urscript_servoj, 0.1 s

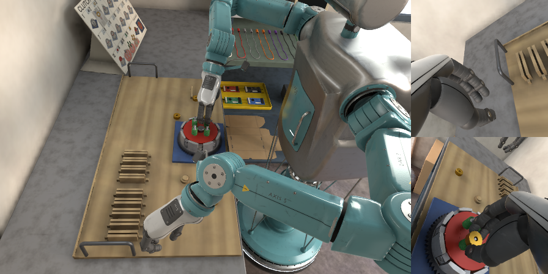R joints 105 27 -96 114 79 -52 26, 428 20 961, -2 -3 -100, 40 92 -4, 17, tips 14 31 124, 25 63 125, 6 63 125. L joints 128 71 -123 108 62 -65 69, 537 418 970, 0 0 -100, -91 -42 0, 21, tips 15 -29 125, 23 -64 126, 7 -65 126. Torso joints 261. Base. Camera 508 676 1552, -9 -69 -72, -100 4 8
servoj([1.8312, 0.4667, -1.6747, 1.9898, 1.3702, -0.9158, 0.4567]) # right
rq_move(209) # right
set_thumb([0.014, 0.031, 0.124]) # right
set_index([0.025, 0.063, 0.125]) # right
set_middle([0.006, 0.063, 0.125]) # right
servoj([2.2329, 1.2439, -2.1491, 1.8909, 1.0797, -1.1342, 1.2037]) # left
rq_move(200) # left
set_thumb([0.015, -0.029, 0.125]) # left
set_index([0.023, -0.064, 0.126]) # left
set_middle([0.007, -0.065, 0.126]) # left
set_torso([0.261])
set_base([0.000, 0.000, 0.0000])

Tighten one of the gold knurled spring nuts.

servoj([1.8665, 0.4072, -1.7051, 2.0825, 1.1044, -1.0985, 1.0667]) # right
rq_move(248) # right
set_thumb([0.016, 0.043, 0.121]) # right
set_index([0.023, 0.057, 0.124]) # right
set_middle([0.006, 0.060, 0.123]) # right
servoj([2.2311, 1.2431, -2.1498, 1.8892, 1.0789, -1.1320, 1.2039]) # left
rq_move(199) # left
set_middle([0.007, -0.064, 0.126]) # left
set_base([0.000, 0.000, -0.0001])
